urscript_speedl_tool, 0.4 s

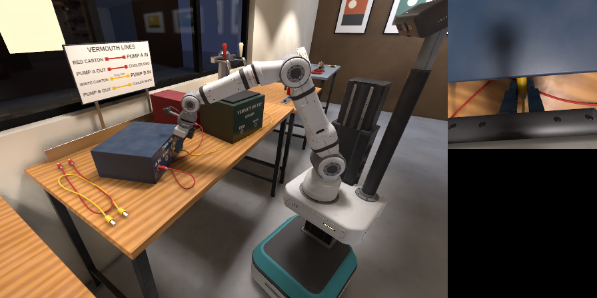R -196 449 800, -34 94 6, 19 0 98, 14. Base. Camera 507, 0 49 87, 100 0 0

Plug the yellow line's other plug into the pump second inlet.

speedl(in_tool([-0.009, 0.000, -0.003, 0.00, 0.00, 0.00]), a=5)
rq_move(254)
set_base([0.000, 0.000, 0.000])
